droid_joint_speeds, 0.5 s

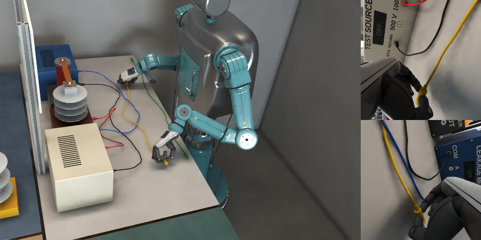R joints -12 14 -18 134 -34 -86 10, 339 -294 13, -4 -53 -85, 100 -6 -1, 2, tips 18 33 106, 19 57 108, 6 43 71. L joints -7 32 -18 134 -20 -90 22, 358 339 25, -3 53 -85, -100 -7 -1, 2, tips 18 -34 106, 18 -58 107, 6 -44 72. Torso joints 304. Base. Camera 883 1392 1158, -38 -70 -61, -92 38 13

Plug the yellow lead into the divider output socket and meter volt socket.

[0.07, 0.43, 0.29, 0.22, 0.82, 0.08, -0.47, 1.00, 0.000, 0.000, 0.000, 0.002, -0.002, -0.002, 0.000, 0.002, -0.007, 0.37, -0.15, -0.38, 0.13, 0.12, -0.06, -0.41, 1.00, 0.000, 0.000, 0.000, 0.000, 0.000, 0.000, 0.000, 0.000, -0.008, 0.000, 0.000, 0.000, 0.000]
